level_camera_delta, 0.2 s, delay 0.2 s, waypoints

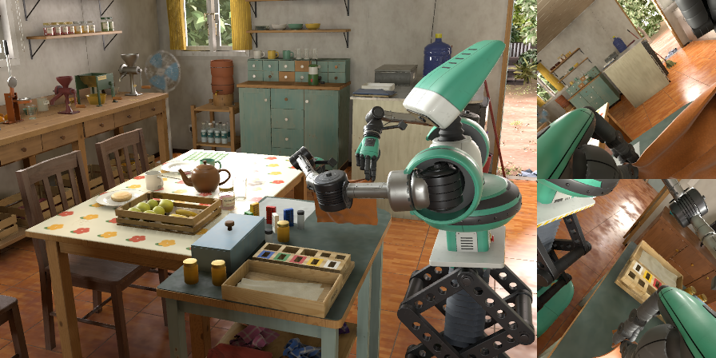R 347 572 1875, -1 100 1, -34 1 -94, 0, tips 9 44 122, 22 49 125, 6 61 123, -10 43 56, -22 42 51. L 175 611 1942, 16 91 37, -33 41 -85, 0, tips 12 -38 125, 21 -49 125, 8 -51 125, -10 -43 56, -22 -42 51. Base. Camera 1594, -1 29 96, 100 2 0

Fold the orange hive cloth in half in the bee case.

R491538474500501500500t508516493i497487494m500496498r500500500l500500500 L488536474490499505500t505473489i498513495m497511494r500500500l501501501 B500499500
